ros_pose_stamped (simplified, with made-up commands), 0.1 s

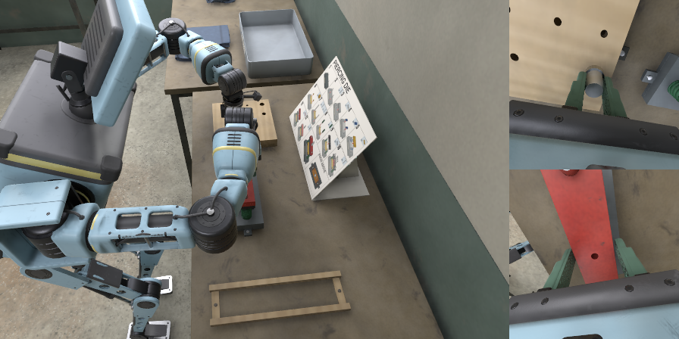R 480 11 938, 0 0 -100, 100 0 0, 60. L 475 260 887, -1 0 -100, 0 -100 0, 24. Base. Camera 446 -709 1757, 7 66 -75, 99 -11 -1
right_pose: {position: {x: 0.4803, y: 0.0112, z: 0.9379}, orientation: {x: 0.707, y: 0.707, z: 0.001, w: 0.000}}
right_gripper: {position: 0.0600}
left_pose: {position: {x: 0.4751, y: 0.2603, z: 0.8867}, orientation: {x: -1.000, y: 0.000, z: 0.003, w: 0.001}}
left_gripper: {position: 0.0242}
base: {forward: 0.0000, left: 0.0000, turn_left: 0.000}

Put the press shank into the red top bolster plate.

right_pose: {position: {x: 0.4816, y: -0.0002, z: 0.9689}, orientation: {x: 0.707, y: 0.707, z: 0.001, w: 0.000}}
left_pose: {position: {x: 0.4751, y: 0.2604, z: 0.9058}, orientation: {x: -1.000, y: -0.002, z: 0.001, w: -0.001}}
left_gripper: {position: 0.0000}
base: {forward: 0.0001, left: 0.0000, turn_left: 0.000}
